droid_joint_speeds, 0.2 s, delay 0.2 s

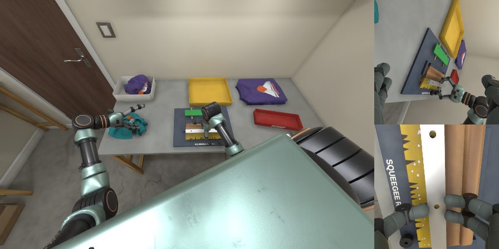R joints -3 11 109 8 -101 26, 420 -293 864, 10 -4 -99, 92 -39 10, 18, tips 0 -18 129, 12 17 130, -12 17 131. L joints 23 0 82 58 -88 109, 577 38 1009, 17 -85 -50, 10 -49 86, 126, tips 0 75 145, 12 -74 147, -12 -74 147. Torso joints 806. Base. Camera 116 -30 1554, 48 -23 -85, -42 -91 0

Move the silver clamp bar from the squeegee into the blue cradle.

[0.00, 0.00, 0.00, 0.00, 0.00, 0.00, 0.97, 0.000, 0.005, -0.005, 0.000, -0.005, -0.004, 0.000, 0.000, 0.000, 0.00, 0.00, 0.00, 0.00, 0.00, 0.00, 0.00, 0.000, 0.000, 0.000, 0.000, 0.000, 0.000, 0.000, 0.000, 0.000, 0.000, 0.000, 0.000, 0.00]
